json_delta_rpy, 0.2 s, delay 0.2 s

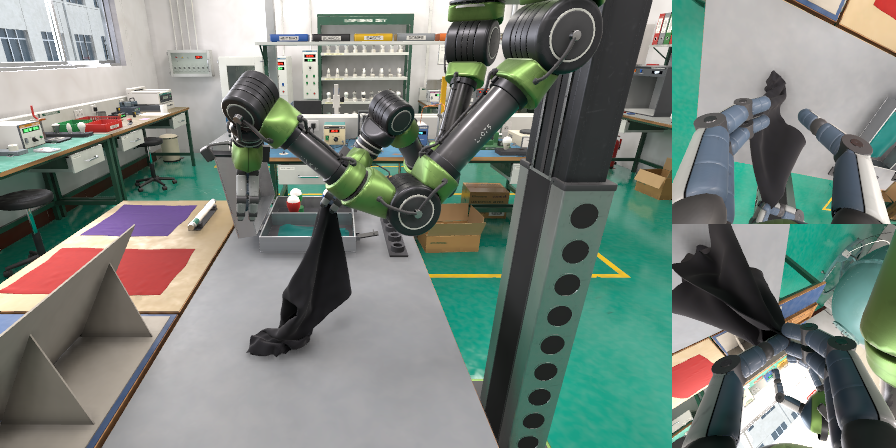R 471 200 342, 51 59 -62, -23 79 57, 0, tips 0 -4 141, 12 6 144, -12 7 144. L 640 233 347, 12 -3 -99, 25 -97 6, 30, tips 0 25 146, 12 -23 147, -12 -23 147. Base. Camera 449 1000 634, 1 -92 -39, -100 -1 -1

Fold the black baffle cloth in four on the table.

{"right": {"position": {"x": 3.3, "y": 7.0, "z": 26.2}, "rotation": {"roll": -1.0, "pitch": -2.8, "yaw": 2.5}}, "left": {"position": {"x": -26.9, "y": 41.3, "z": -17.7}, "rotation": {"roll": -0.5, "pitch": 0.1, "yaw": 4.2}, "grip": 0.31, "thumb": {"thumb_x": 0.0, "thumb_y": 2.2, "thumb_z": 0.0}, "index": {"index_x": 0.0, "index_y": -3.1, "index_z": 0.0}, "middle": {"middle_x": 0.0, "middle_y": -2.2, "middle_z": 0.0}}}
